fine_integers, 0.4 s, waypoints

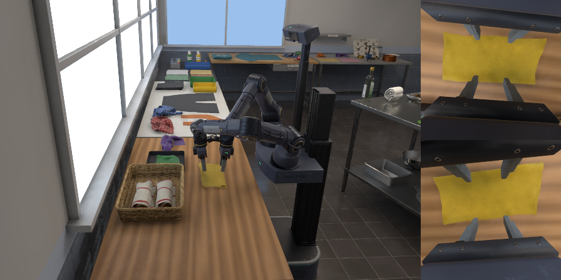R 408 169 52, 11 0 -99, -1 -100 0, 57. L 506 168 57, -13 1 -99, 1 100 0, 57. Base. Camera 616 1813 905, -8 -92 -39, -100 8 2
40809,16865,5248,31326,-210,1712,5694,50625,16830,5679,-208,-30070,-81,5694,0,0,0

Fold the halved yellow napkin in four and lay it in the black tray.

41428,17349,2196,31364,-846,444,6294,50799,16707,2422,-863,-29431,-121,5993,1,4,1
